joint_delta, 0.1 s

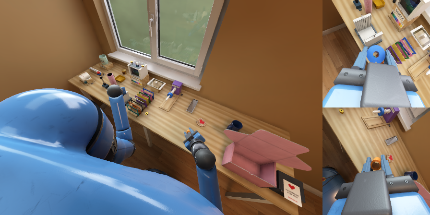R joints -39 -13 139 -6 -74 -37, 413 25 244, 67 41 -62, 74 -39 54, 28. L joints 43 11 121 -3 -87 3, 454 585 267, 48 52 -71, 74 -67 0, 50. Torso joints 684. Base. Camera 96 37 842, 53 29 -80, 48 -88 0

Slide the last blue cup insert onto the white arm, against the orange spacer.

R502500500502500499472 L499500500499500501490 B510553484
